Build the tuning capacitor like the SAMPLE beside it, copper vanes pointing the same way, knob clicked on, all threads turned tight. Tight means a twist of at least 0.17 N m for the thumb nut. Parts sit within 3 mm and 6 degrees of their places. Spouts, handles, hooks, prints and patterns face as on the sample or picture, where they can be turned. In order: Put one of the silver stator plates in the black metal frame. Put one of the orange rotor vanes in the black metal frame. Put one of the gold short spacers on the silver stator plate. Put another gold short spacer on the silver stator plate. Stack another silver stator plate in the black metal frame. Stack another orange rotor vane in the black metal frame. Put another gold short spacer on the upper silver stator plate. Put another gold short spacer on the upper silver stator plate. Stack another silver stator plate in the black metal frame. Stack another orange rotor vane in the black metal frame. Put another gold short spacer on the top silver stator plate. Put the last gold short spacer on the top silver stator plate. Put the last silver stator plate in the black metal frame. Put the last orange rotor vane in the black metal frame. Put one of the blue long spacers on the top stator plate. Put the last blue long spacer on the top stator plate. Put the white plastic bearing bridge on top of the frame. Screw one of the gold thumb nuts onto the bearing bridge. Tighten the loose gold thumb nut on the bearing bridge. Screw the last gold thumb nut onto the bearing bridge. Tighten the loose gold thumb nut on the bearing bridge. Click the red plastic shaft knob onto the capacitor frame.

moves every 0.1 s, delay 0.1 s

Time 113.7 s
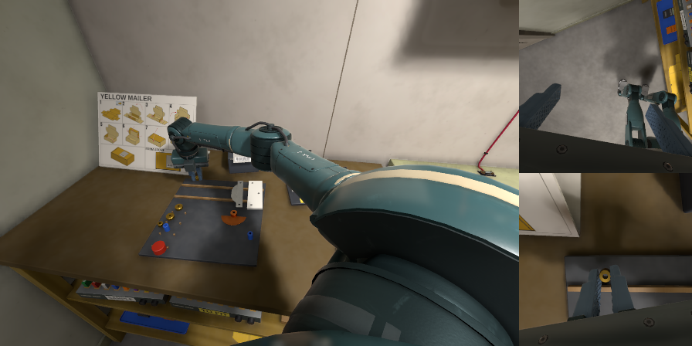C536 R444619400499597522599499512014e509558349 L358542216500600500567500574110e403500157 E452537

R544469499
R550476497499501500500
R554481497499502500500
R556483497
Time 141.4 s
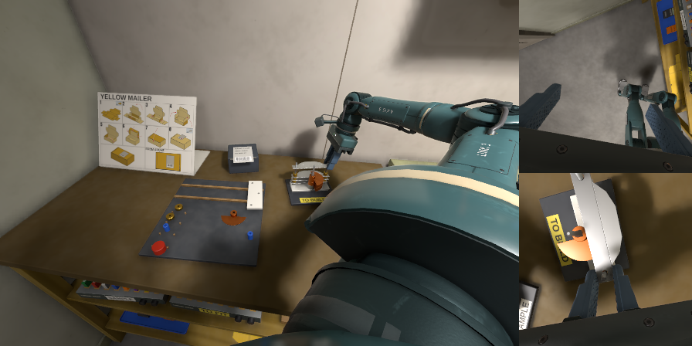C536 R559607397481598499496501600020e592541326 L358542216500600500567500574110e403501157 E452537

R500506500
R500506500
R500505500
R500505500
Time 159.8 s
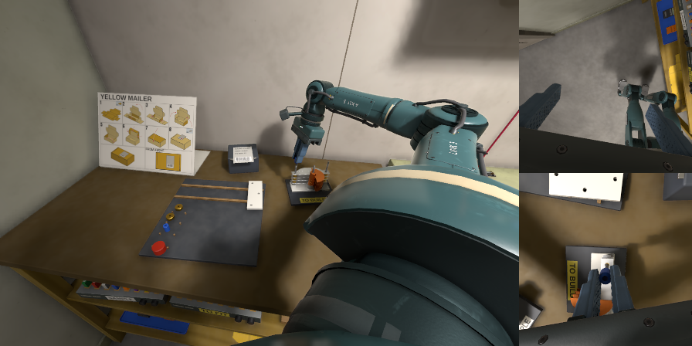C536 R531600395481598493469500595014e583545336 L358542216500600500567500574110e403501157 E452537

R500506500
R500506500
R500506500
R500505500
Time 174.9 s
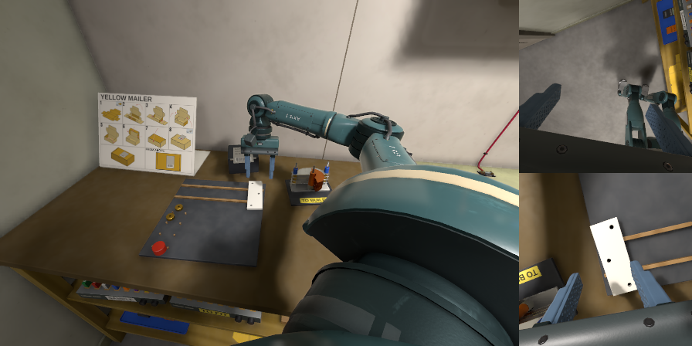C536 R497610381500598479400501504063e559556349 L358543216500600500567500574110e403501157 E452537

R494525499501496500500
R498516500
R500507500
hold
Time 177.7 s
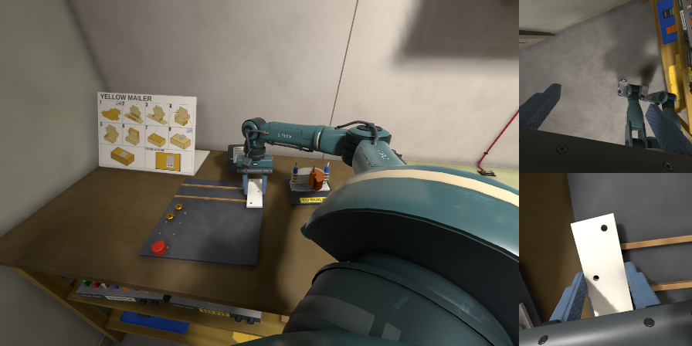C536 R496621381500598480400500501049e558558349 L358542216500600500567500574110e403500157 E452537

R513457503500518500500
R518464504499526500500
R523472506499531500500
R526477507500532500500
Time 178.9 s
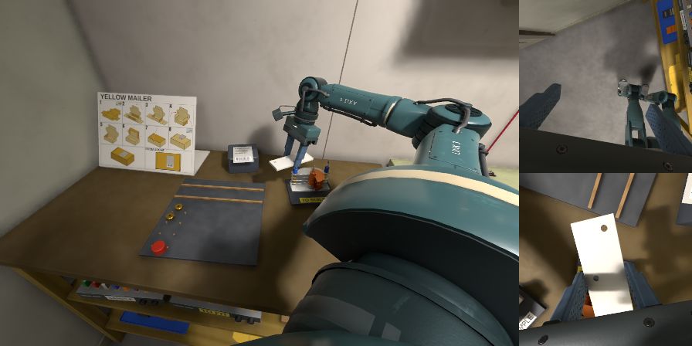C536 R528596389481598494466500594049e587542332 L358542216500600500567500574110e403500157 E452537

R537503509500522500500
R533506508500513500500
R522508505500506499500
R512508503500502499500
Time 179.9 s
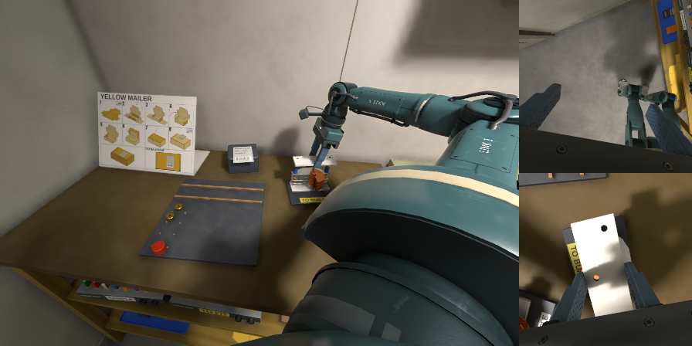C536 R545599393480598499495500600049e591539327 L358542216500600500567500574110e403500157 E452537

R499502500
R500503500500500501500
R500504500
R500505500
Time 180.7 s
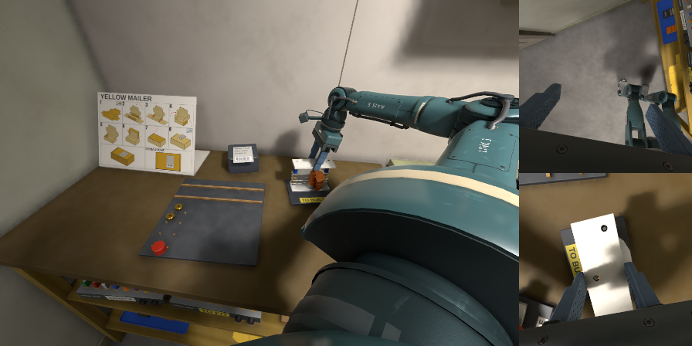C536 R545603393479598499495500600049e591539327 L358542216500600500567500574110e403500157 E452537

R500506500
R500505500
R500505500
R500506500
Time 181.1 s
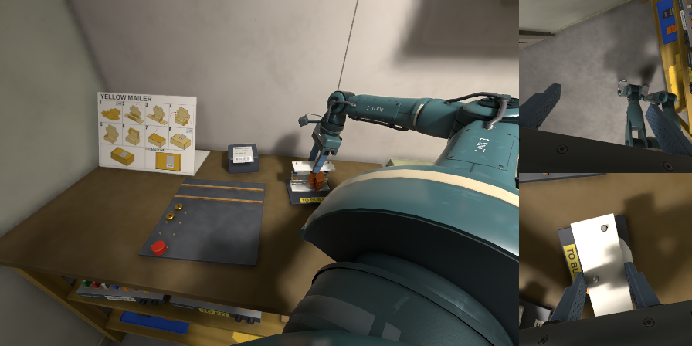C536 R545605393479598499495500600049e591539327 L358542216500600500567500574110e403500157 E452537

R500506500
hold
hold
hold
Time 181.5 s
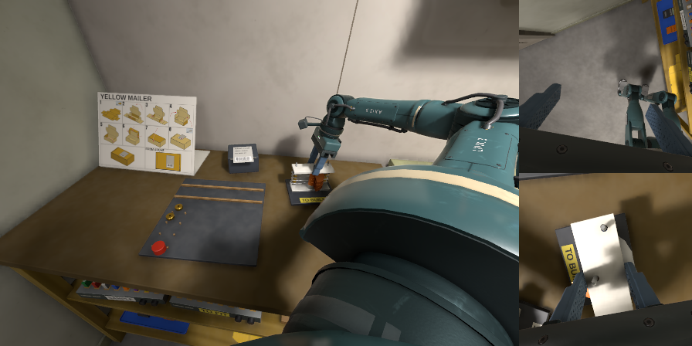C536 R545607393479598499495500600049e591539328 L358542216500600500567500574110e403500157 E452537

R500500500500500500510
R500499500500500500507
R500492500
R498483500
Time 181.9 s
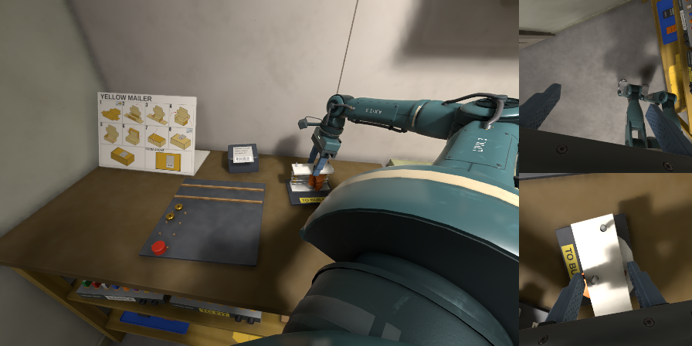C536 R545606393479598499495500600056e591539327 L358542216500600500567500574110e403500157 E452537

R489473497
R476468494500500500482
R461475491500499499500
R450487488500498499500
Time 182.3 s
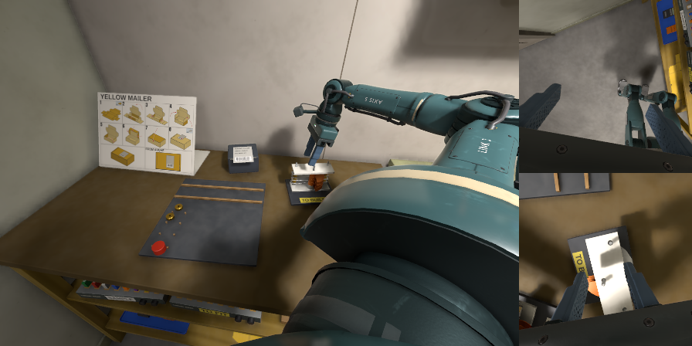C536 R535595391480598500494499600038e590540329 L358542216500600500567500574110e403501157 E452537

R445497487500496498500
R444500486500495497500
R445501486500495497500
R445502486500495497500e466514524 Le500500499
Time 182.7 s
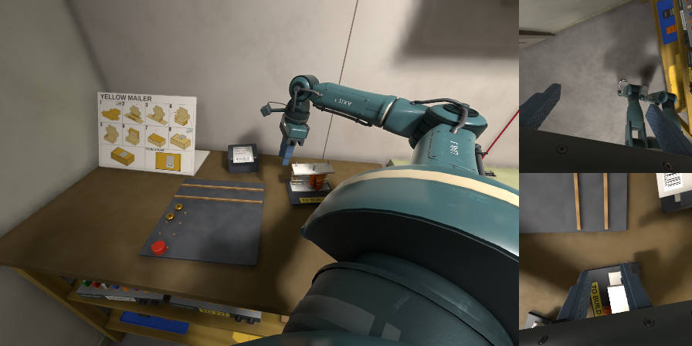C536 R512594385483599498488500599038e579546339 L358542216500600500567500574110e403500157 E452537

R445503487500495497500
R444502487501495496500
R445503486501495496500
R445502486501494497500
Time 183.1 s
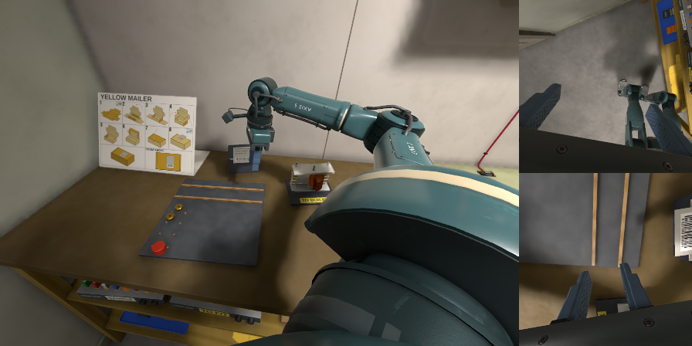C536 R488595380489599498481500598038e562552348 L358542216500600500567500574110e403501157 E452537

R445503487501494497500
R445503487501495497500
R445503487501495496500
R446504487501495496500
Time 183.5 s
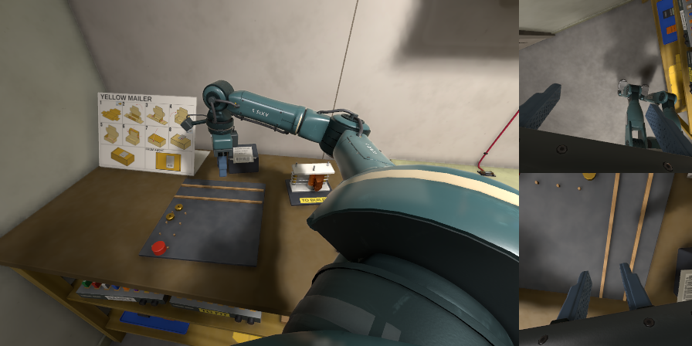C536 R465596374494600499473500596038e539555353 L358542216500600500567500574110e403501157 E452537

R446508486501495497500
R448514487501495498500
R452524488501495498500
R458532490501496498500
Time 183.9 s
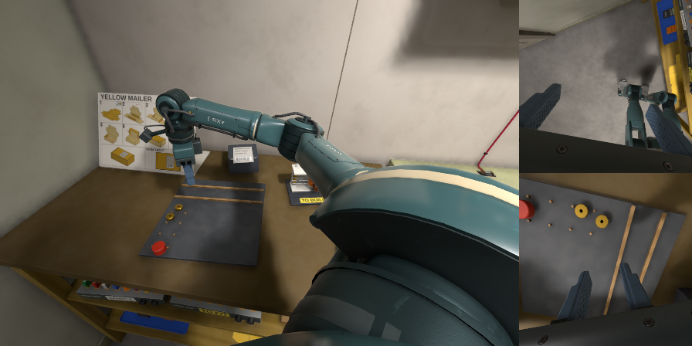C536 R443602369499600500466500594038e517557351 L358542216500600500567500574110e403501157 E452537

R471537493
R482537496501499500500
R492529498
R498519499
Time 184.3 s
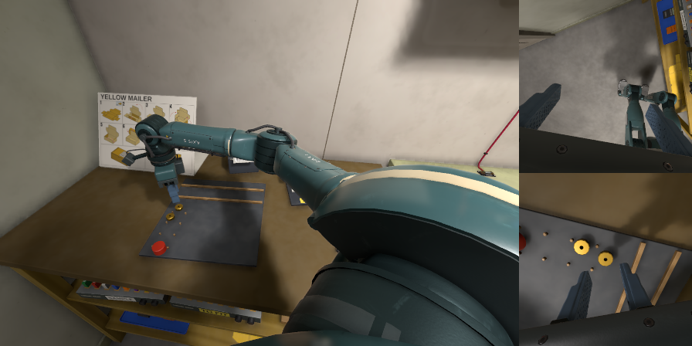C536 R434616367500600501464499593038e507562347 L358542216500600500567500574110e403501157 E452537

R500508500
hold
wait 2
R500504500
R500508500
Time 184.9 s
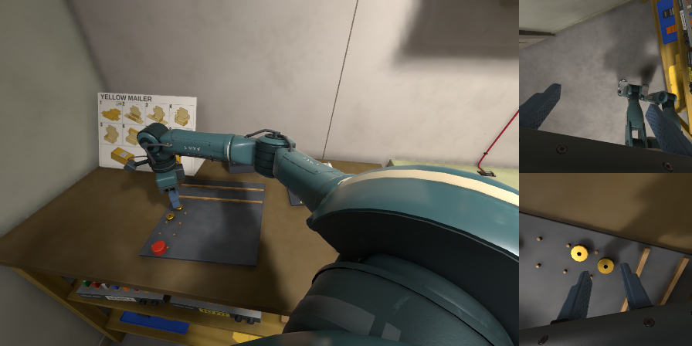C536 R434618367500600501464499593038e507563347 L358542216500600500567500574110e403501157 E452537

R501512500
R500512500
R500512500
R500511500
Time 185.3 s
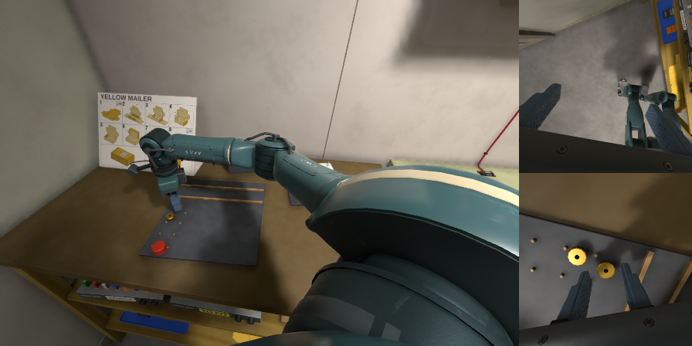C536 R434623367500600501463499593038e507565347 L358542216500600500567500574110e403501157 E452537

R501509501
R500506501
hold
hold
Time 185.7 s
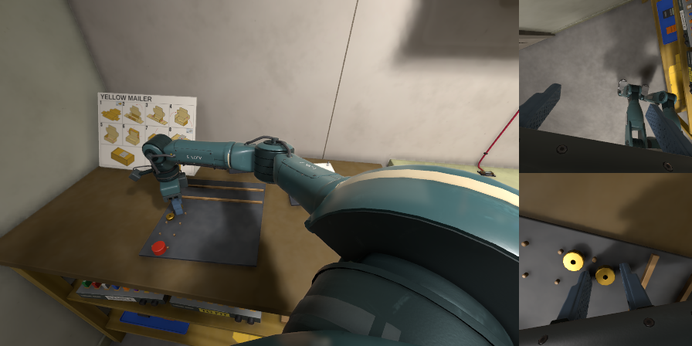C536 R434626367500600501464499593038e507567346 L358542216500600500567500574110e403501157 E452537

R500500499500500500475
hold
R500500500
hold
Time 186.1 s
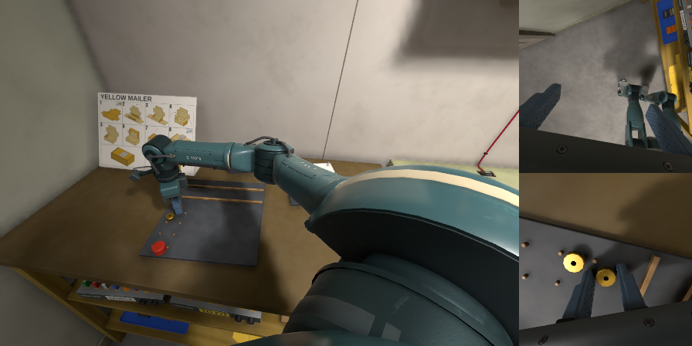C536 R434626367500600501463499593023e507567346 L358542216500600500567500574110e403501157 E452537

hold
hold
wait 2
R500491500
R503482501
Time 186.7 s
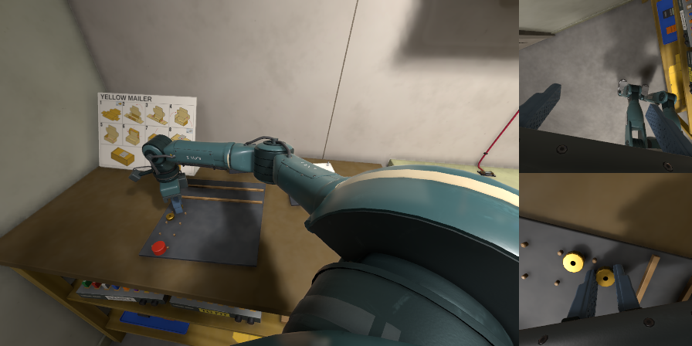C536 R434625367500600501463499593022e507566346 L358542216500600500567500574110e403501157 E452537

R515472505500499500500
R529468509500498500500
R541470513499495500500
R548476514499491500500
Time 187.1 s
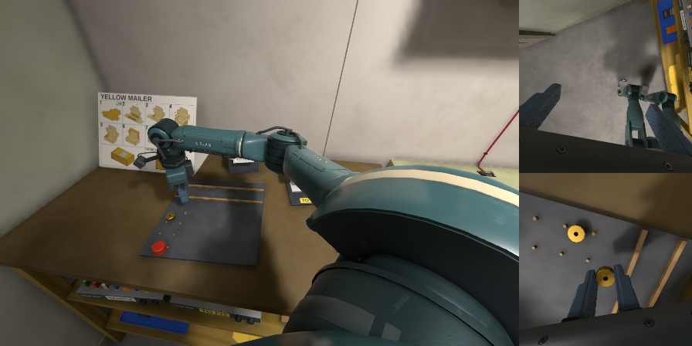C536 R445613370500600501460499592022e518561351 L358542216500600500567500574110e403501157 E452537

R551482515499488499500
R553485515500486499500
R553488516500485500500
R553489516500485500500
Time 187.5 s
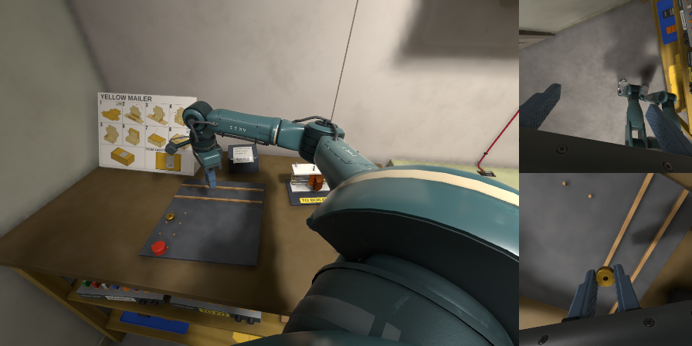C536 R467606376500600501443499582022e539558353 L358542216500600500567500574110e403501157 E452537

R553489516499485499500
R553488516499485499500
R553488516500486500500
R554489516500486500500
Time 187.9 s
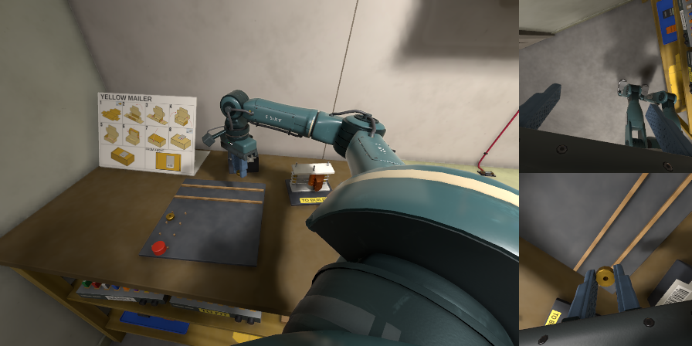C536 R489601383500600500427500568022e557553350 L358542216500600500567500574110e403501157 E452537

R554490516500485500500
R553490516500485500500
R553491516500487500500
R553493516500489500500
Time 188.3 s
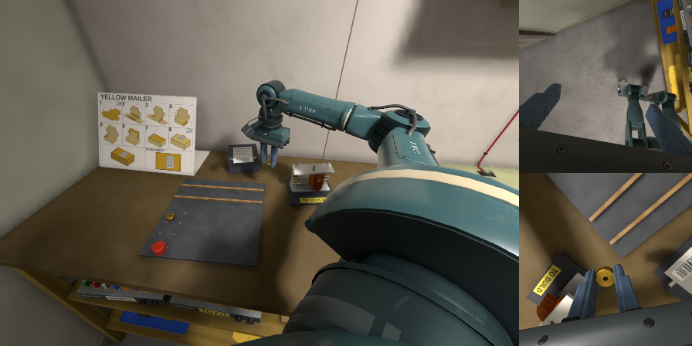C536 R512597390500600500414500552022e572549343 L358542216500600500567500574110e403501157 E452537

R548497515500493499500
R540501512500496499500
R527505508
R515506504
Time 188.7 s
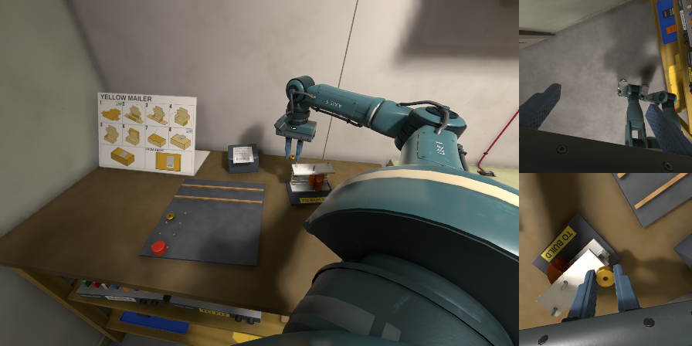C536 R529597395500600499411501545022e579546338 L358542216500600500567500574110e402501157 E452537

R506505502
hold
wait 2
R499500499
R499501499
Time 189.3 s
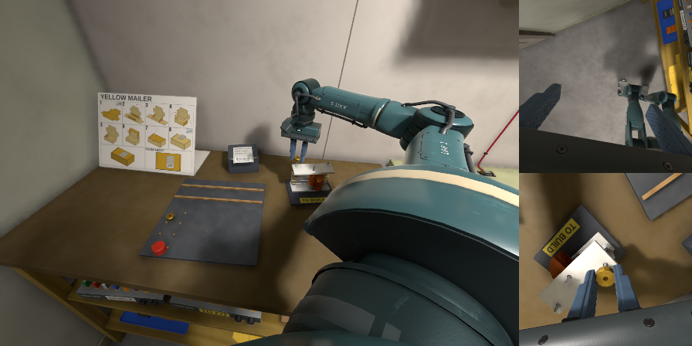C536 R531599395501600500411501546022e580546338 L358542216500600500567500574110e403501157 E452537

R499502499500500501500
R499504500
R500505500
R500505500
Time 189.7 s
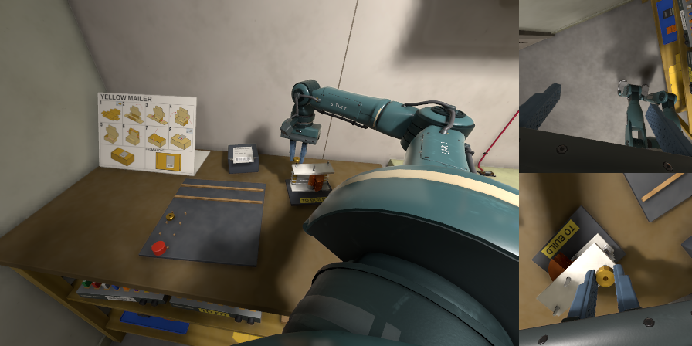C536 R531600395500600500411500546022e580546338 L358542216500600500567500574110e403501157 E452537

R500505500
R500505500
R500505499
R500505499
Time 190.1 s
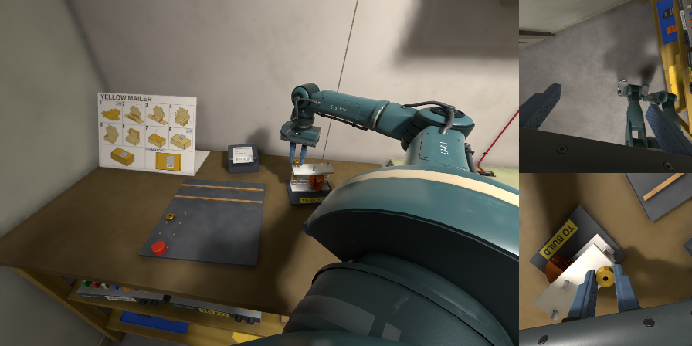C536 R531602395500600500411500545022e580546338 L358542216500600500567500574110e403501157 E452537

R500504499
hold
hold
R499500500500524500500
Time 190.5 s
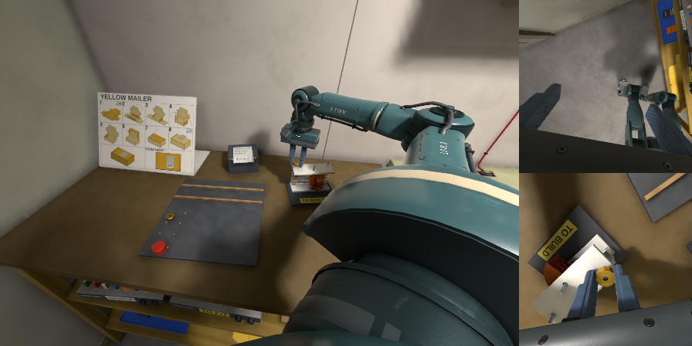C536 R531603395500600500411500546022e580546338 L358542216500600500567500574110e403501157 E452537

R499500500500549500500
R499500500500560500500
R499500500500561500500
R500500500500560500500
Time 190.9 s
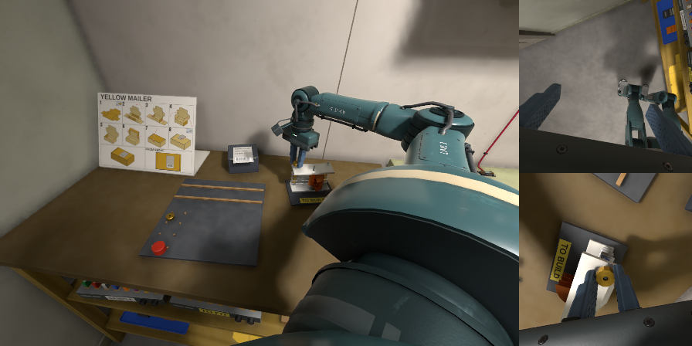C536 R531603395500600500458500591022e580546338 L358542216500600500567500574110e402501157 E452537

R500500500500560500500
R500500500500560500500
R500500500499561500500
R500500500499561500500
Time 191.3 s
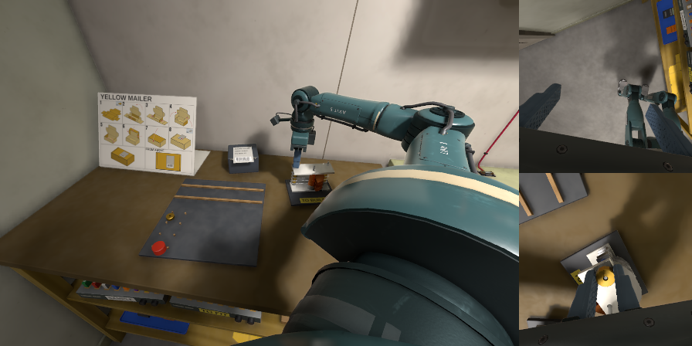C536 R531604395500600501542499591022e580546338 L358542216500600500567500574110e403501157 E452537

R500500500500561500500
R500500500500561500500
R500500500499561500500
R500500499499560500500
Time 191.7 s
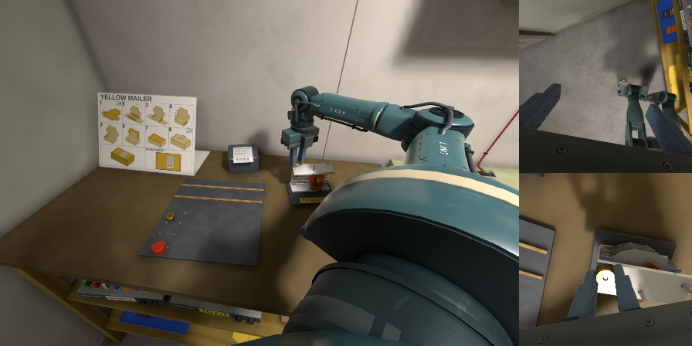C536 R531604395500600500597499524022e580547338 L358542216500600500567500574110e403501157 E452537

R500500499500560500500
R500500499500560500500
R500500499499561500500
R499500499500561500500
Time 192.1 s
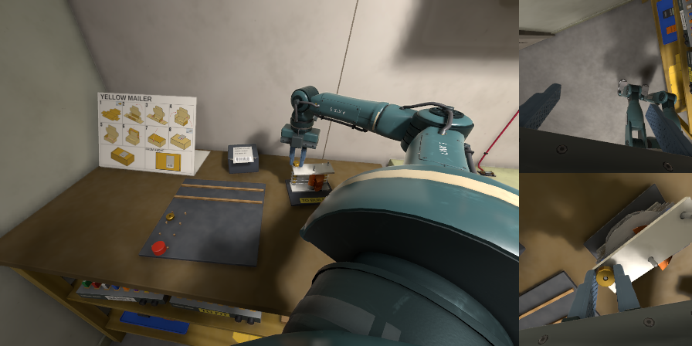C536 R531604395501600500581500442022e580547338 L358542216500600500567500574110e403501157 E452537

R499500500500560500500
R499500500500560500500
R499500500500557500500
R499500500500537500500
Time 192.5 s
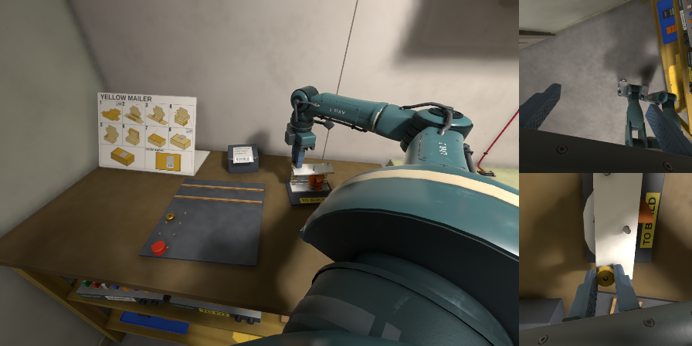C536 R531604395501600500507500400022e580547338 L358542216500600500567500574110e402501157 E452537

hold
hold
hold
R499500500500500500510
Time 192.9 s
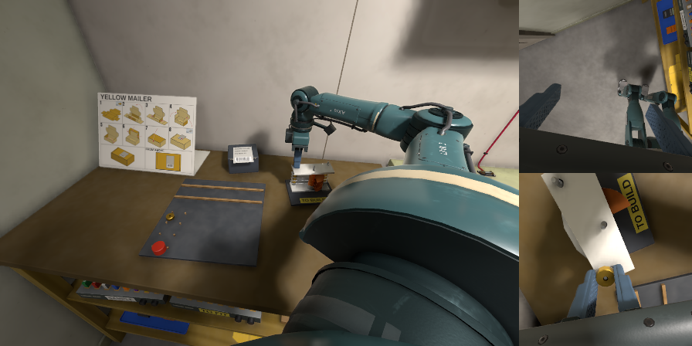C536 R531604395501600500485500401022e580547338 L358542216500600500567500574110e402501157 E452537

R499500500500496500500
R500500500500475500500
R501500500500452500500
R501500500500440500500
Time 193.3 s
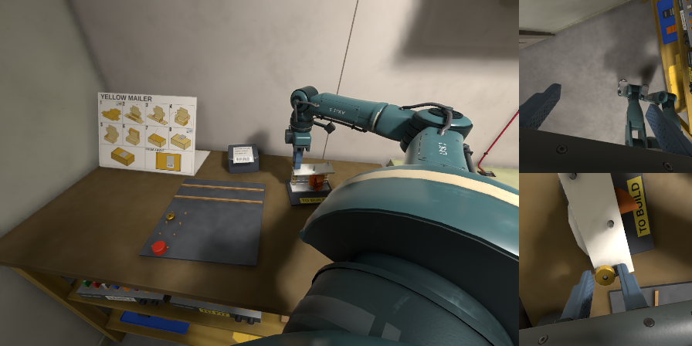C536 R531604395501600500519500402032e580547338 L358542216500600500567500574110e403501157 E452537

R500500500500438500500
R500500500500438500500
R500500500500438500500
R500500500500438500500
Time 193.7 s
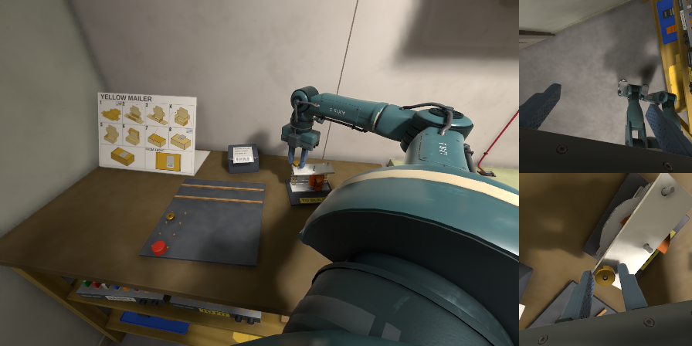C536 R531604395501600500589499454032e580547338 L358542216500600500567500574110e403501157 E452537

R500500501500438500500
R500500500500438500500
R500500500500438500500
R500500500500438500500
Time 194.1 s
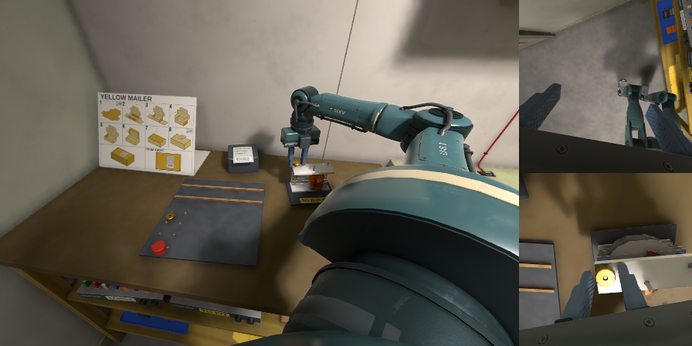C536 R531604395501600500591499541032e580547338 L358542216500600500567500574110e403501157 E452537

R500500500500438500500
R500500500499438500500
R500500500499438500500
R500500500500438500500
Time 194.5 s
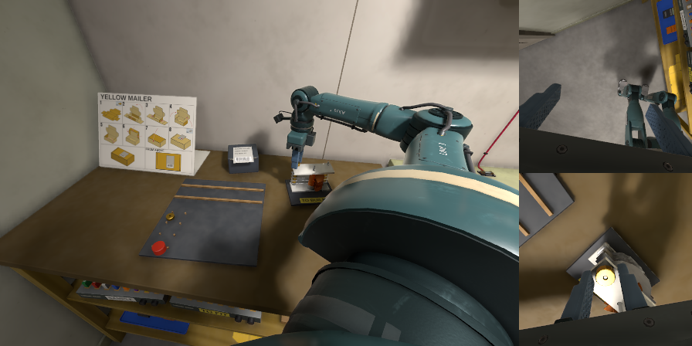C536 R531604395501600499525500597032e580547338 L358542216500600500567500574110e403501157 E452537

R500500500500438501500
R500499500500438501500
R500500500500438500500
R500500500500438500500
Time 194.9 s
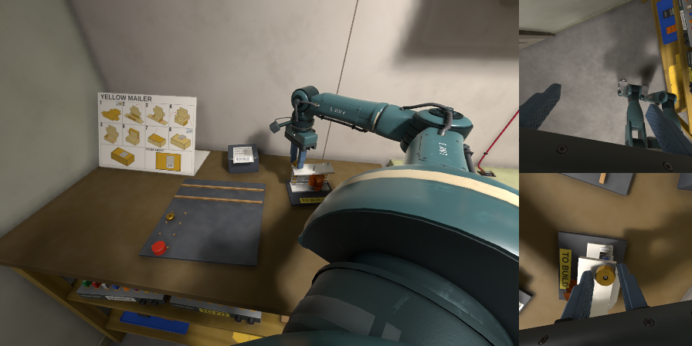C536 R531604395500600500440500580032e580547338 L358542216500600500567500574110e403501157 E452537

R500500500500438500500
R500500500500438500500
R500500500500442500481
R500500500500462500500
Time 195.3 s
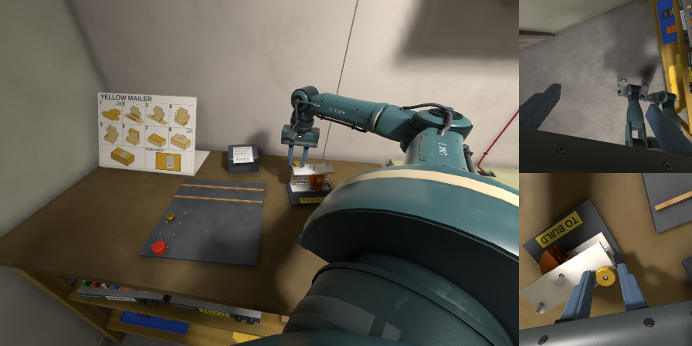C536 R531604395501600500400501505031e580547338 L358542216500600500567500574110e403501157 E452537

hold
hold
R500500500500504500500
R500500500500525500500
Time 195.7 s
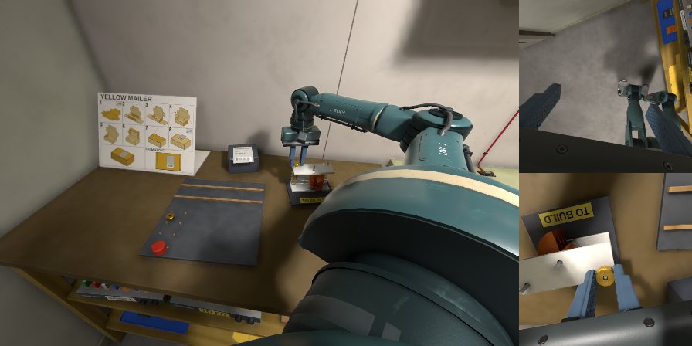C536 R531604395500600500400500494023e580547338 L358542216500600500567500574110e403501157 E452537

R500500500500548500500
R500500500500559500500
R500500500500561500500
R500500500500562500500
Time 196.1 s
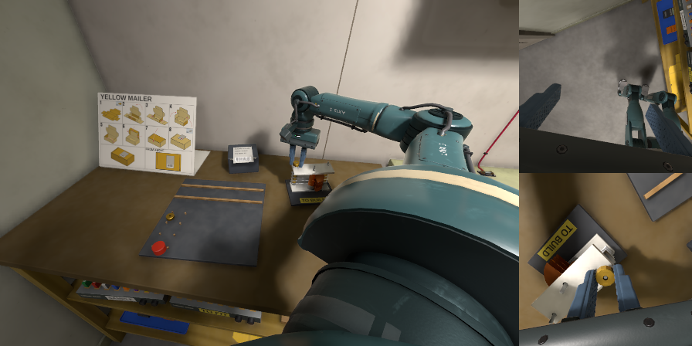C536 R531604395500600500424500565023e580547338 L358542216500600500567500574110e403501157 E452537

R500500500500562500500
R500500500500563500500
R500500500500563500500
R500500500500562500500
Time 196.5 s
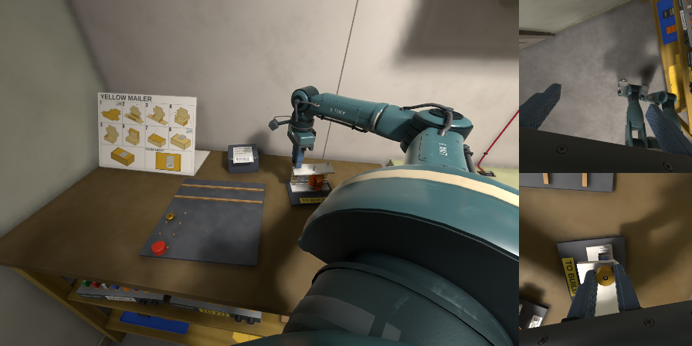C536 R531604395500600500504500600023e580547338 L358542216500600500567500574110e403501157 E452537

R500500500500562500500
R500500500500562500500
R500500500499562500500
R500500500499562500500
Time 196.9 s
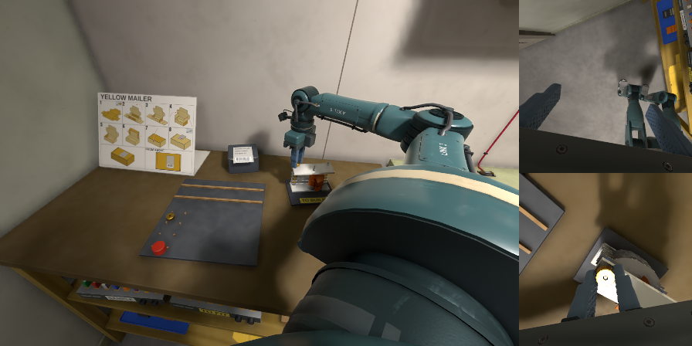C536 R531604395500600500580500559023e580547338 L358542216500600500567500574110e403501157 E452537

R500500500500562500500
R500500500500562500500
R500500500499562500500
R500500500500562500500
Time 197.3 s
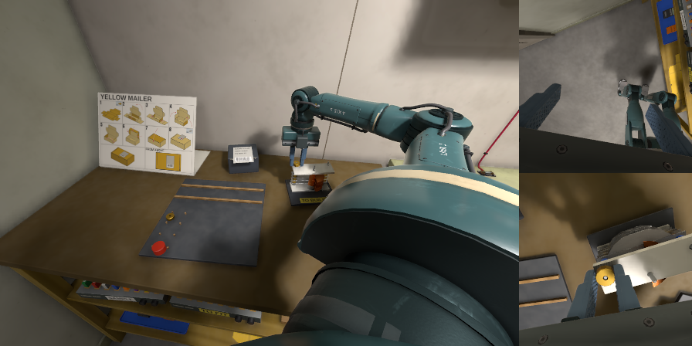C536 R531604395500600500597500474023e580547338 L358542216500600500567500574110e403501157 E452537

R500500500500562500500
R500500500500562500500
R500500500500562500500
R500500500500562500500
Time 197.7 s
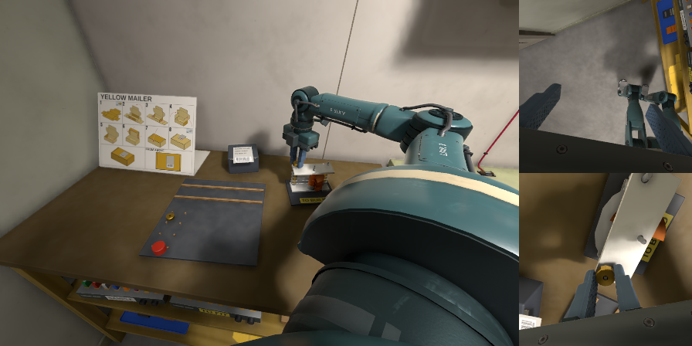C536 R531604395500600500540500408023e580547338 L358542216500600500567500574110e403501157 E452537

R500500500500558500500
R500500500500537500500
R500500500500514500500
hold
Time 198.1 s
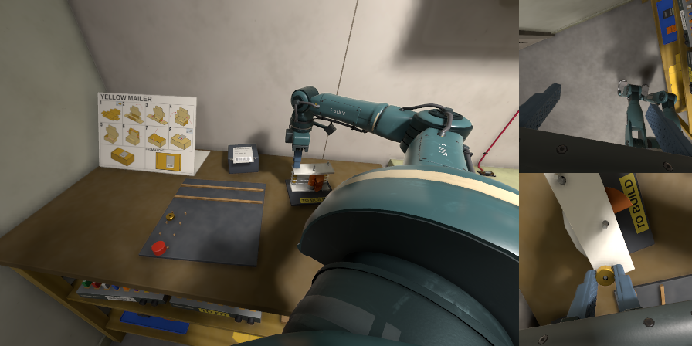C536 R531604395500600500486500401023e580547338 L358542216500600500567500574110e403501157 E452537

hold
R500500500500500500510
R500500499500496500500
R500501499500475500500
